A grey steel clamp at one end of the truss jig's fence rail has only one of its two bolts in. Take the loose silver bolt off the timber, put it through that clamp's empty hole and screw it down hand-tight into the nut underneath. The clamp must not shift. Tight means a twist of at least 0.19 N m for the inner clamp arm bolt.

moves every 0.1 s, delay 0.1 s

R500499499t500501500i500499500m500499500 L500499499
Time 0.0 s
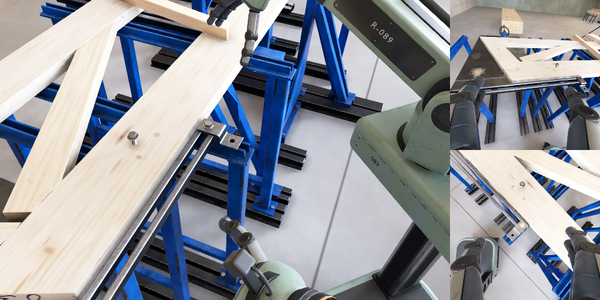C548 R505617438459591491457489590126t500425646i512574647m488574647e548571429 L493609300430548553558494581126t500575645i512426647m488426647e559586275

R496500500499502499500t500512500i500488500m500488500
R491502500499504498500
R480505500497508495500t500511499i500489499m500489499
R469508499496512493500t500507499i500490499m500490499
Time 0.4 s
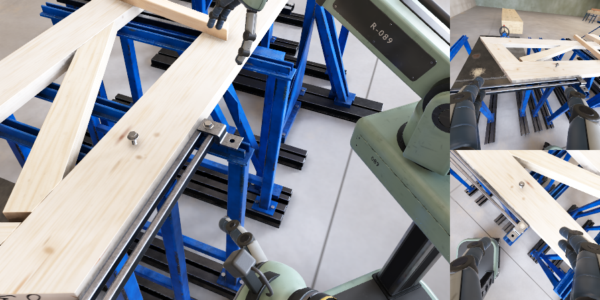C548 R504617438460591492460491591109t500436646i512562647m488562647e546571429 L493609300430548553558495581126t500575645i512426647m488426647e559586275

R456512497494517490500t500506500i500489500m500489500
R446517495494521489500t500506500i500488500m500488500
R439521491495524488500t500506500i500488500m500488500
R436524487497526487500t500507500i500488500m500488500 L500500500
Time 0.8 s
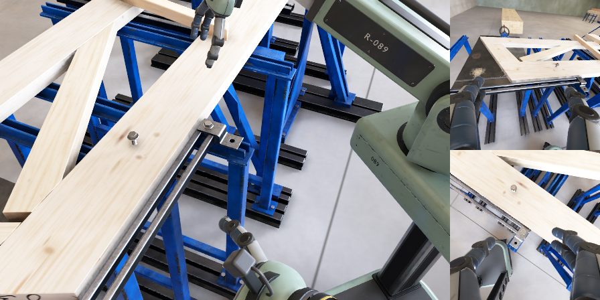C548 R489622438470595492479501598089t500444646i512550647m488550647e530572430 L493609300430548553558495581126t500575645i512426647m488426647e559586275

R435526482498526488500t500508500i500488500m500488500
R435527479500525489500t500509500i500488500m500488500
R440527477501523491500t500509500i500488500m500488500
R448524477502520492500t500509500i500488500m500488500
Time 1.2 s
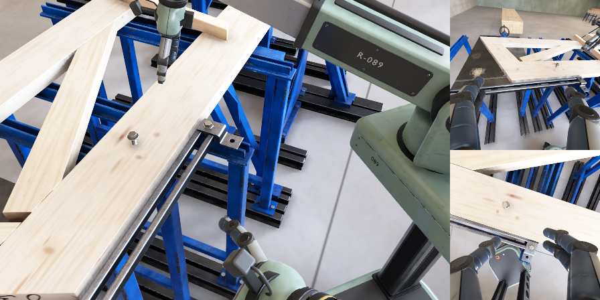C548 R467632432483598497509504599065t500453646i512536647m488536647e503576426 L493609300430548553558495581126t500575645i512426647m488426647e559586275

R460520479502516495500t500509500i500490500m500490500
R471515484502511497500t500511500i500495500m500495500
R483509489501507498500t500512500i500497500m500497500
Rt500512500
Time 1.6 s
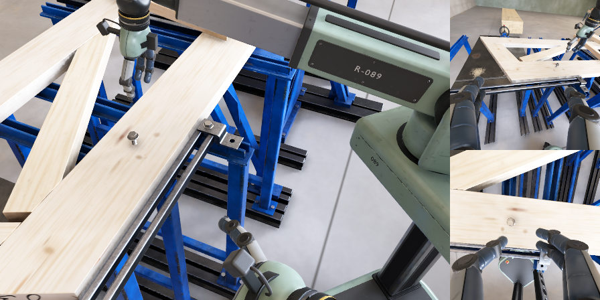C548 R453639426489599502527501596044t500465646i512525647m488525647e484582418 L493609300430548553558495581126t500575645i512426647m488426647e559586275

R498500498t500504499i500495499m500495499
Rt500514495i500486496m500486496
Rt500507498i500495499m500495499
Rt500516496i500491498m500491498
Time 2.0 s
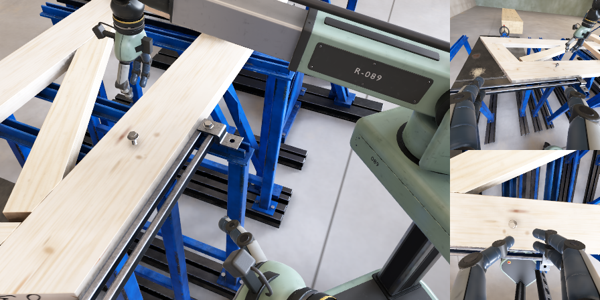C548 R452640425490600502529501596023t500477643i512517645m488517645e482583417 L493609300430548553558495581126t500575645i512426647m488426647e559586275

Rt500496503i500508502m500508502
hold
Rt500491503
hold
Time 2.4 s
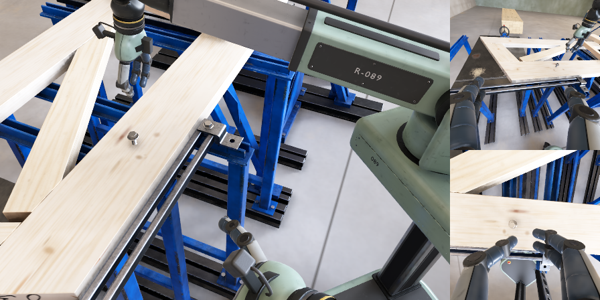C548 R452640425490599502529501596027t500478645i512522646m488522646e482583417 L493609300430548553558494581126t500575645i512426647m488426647e559586275

R500498500
hold
hold
hold
R500502497500497500500
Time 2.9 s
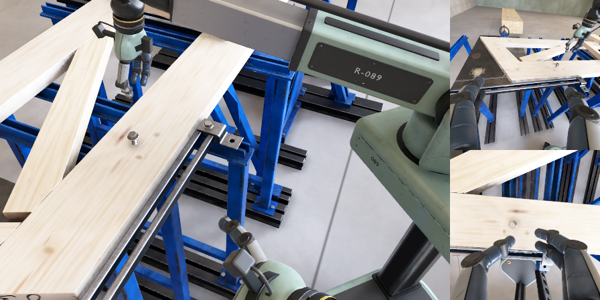C548 R452639425490599502529501596031t500475646i512524646m488524646e482583417 L493609300430548553558494581126t500575645i512426647m488426647e559586275

R499506495500494499500
R497513492500489498500
R496518490501485497500
R495522487501482496500
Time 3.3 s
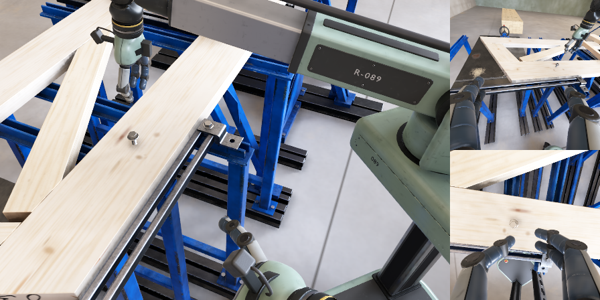C548 R451642424491600501521501598031t500475646i512524646m488524646e481584416 L493609300430548553558494581126t500575645i512426647m488426647e559586275

R495523486500480496500
R494524486500480496500
R495525487500480496500
R495525488500481496500
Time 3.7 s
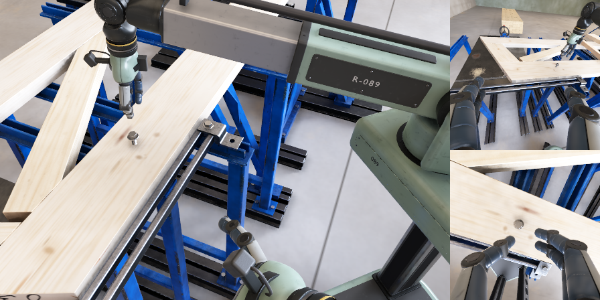C548 R450650419496600500498500600031t500475646i512524646m488524646e477591413 L493609300430548553558495581126t500575645i512426647m488426647e559586275

R496526489500484497500
R497526492500489498500
R499526495500494499500
R499523498
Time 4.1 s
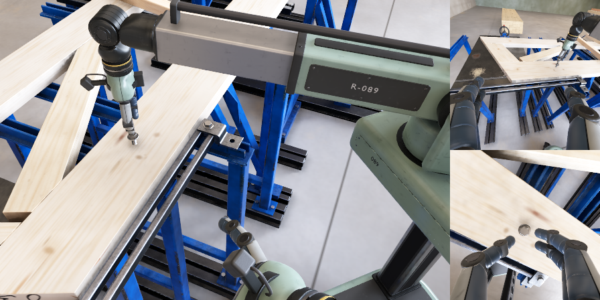C548 R448660416500600500480500598031t500475646i512524646m488524646e473598411 L493609300430548553558494581126t500575645i512426647m488426647e559586275

R500520499500499500500
R500514499
R500509499
hold
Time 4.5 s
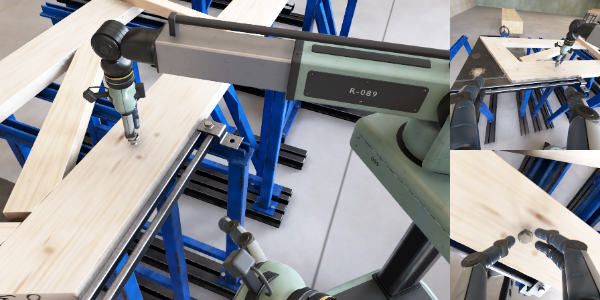C548 R448667416500600500479500598031t500475646i512524646m488524646e472605410 L493609300430548553558494581126t500575645i512426647m488426647e559586275

hold
hold
R501499500
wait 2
Rt500505500i500496500m500496500
hold
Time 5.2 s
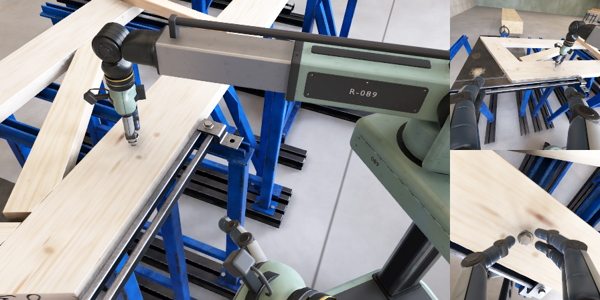C548 R448667416500600500479500598031t500475646i512524646m488524646e473606410 L493609300430548553558494581126t500575645i512426647m488426647e559586275

Rt500505500i500496500m500496500
Rt500505500i500496500m500496500
Rt500505500i500496500m500496500
Rt500505500i500496500m500496500
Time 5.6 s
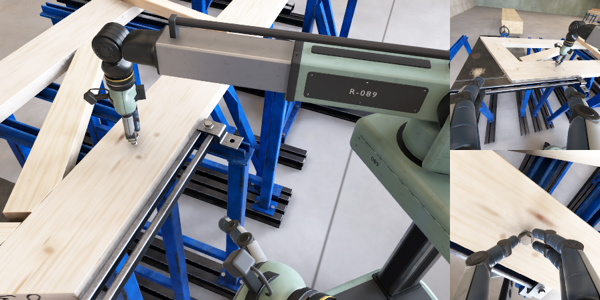C548 R448667416500600500479500598020t500482646i512519646m488519646e473606410 L493609300430548553558494581126t500575645i512426647m488426647e559586275

Rt500500499i500496500m500496500
R501500500t500502499i500499500m500499500
Rt500506498i500497499m500497499
Rt500507498
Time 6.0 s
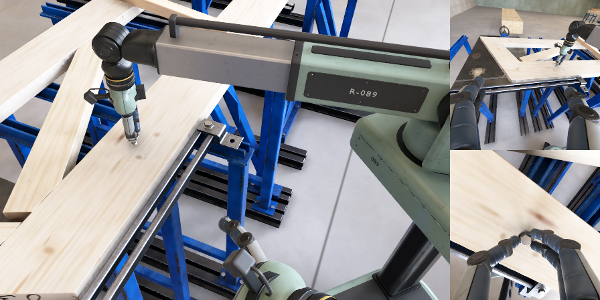C548 R448667416500600500479500598016t500483645i512516647m488516647e473606410 L493609300430548553558494581126t500575645i512426647m488426647e559586275

Ri500497499
Ri500497499m500497499
Rt500505498i500496499m500496499
Rt500506498
Rt500507497i500495498m500495498
hold
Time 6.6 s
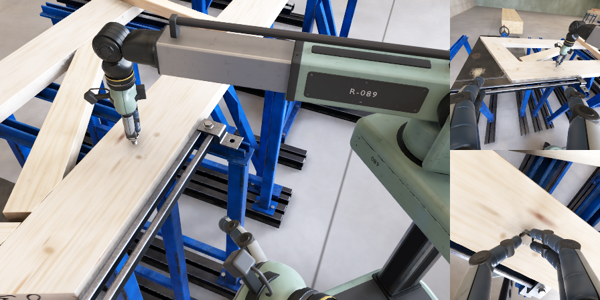C548 R448667416500600500479500598012t500487644i512516646m488515646e473606410 L493609300430548553558494581126t500575645i512426647m488426647e559586275

Rt500508497i500493498m500494498
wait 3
R500498499
R500495500
R502489500
R507483501
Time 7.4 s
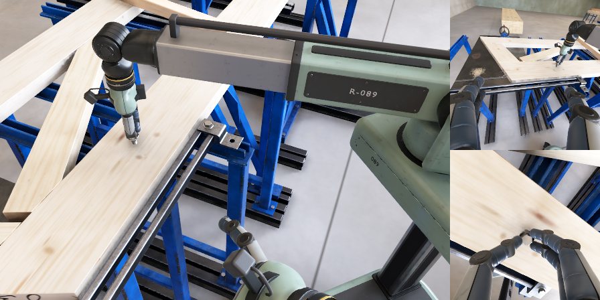C548 R448667416500600500479500598011t500487644i512516646m488516646e473605410 L493609300430548553558494581126t500575645i512426647m488426647e559586275

R518482503500502500500t500509497m500493498
R529484506500505500500
R541490508501509500500
R548495510501512499500
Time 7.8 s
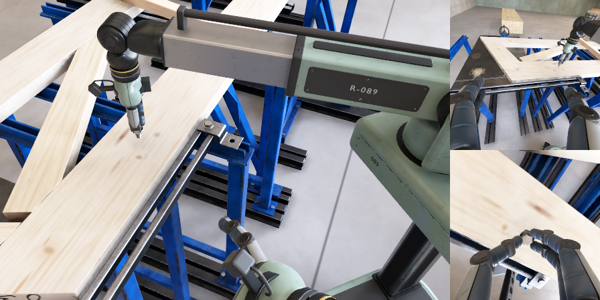C548 R453662417500600500481500598011t500488644i512516647m488516646e478601411 L493609300430548553558494581126t500575645i512426647m488426647e559586275

R552498510501514499500
R554500511501514499500i500491497m500492497
R555500512501515500500
R556500512501515500500
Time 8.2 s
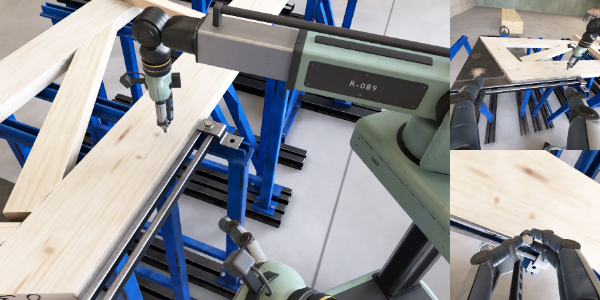C548 R468661420500600501494499600011t500488644i512516647m488516647e494600412 L493609300430548553558494581126t500575645i512426647m488426647e559586275

R556500512501515499500
R555500511501515499500
R553501511501514499500
R551502510501513499500
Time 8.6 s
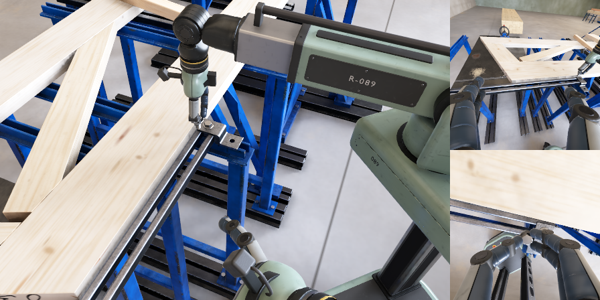C548 R489661424501600502514498599011t500488645i512516647m488516646e512601414 L493609300430548553558494581126t500575645i512426647m488426647e559586275

R543507509501511499500
R533512507500508499500
R521517504
R512519502500502500500
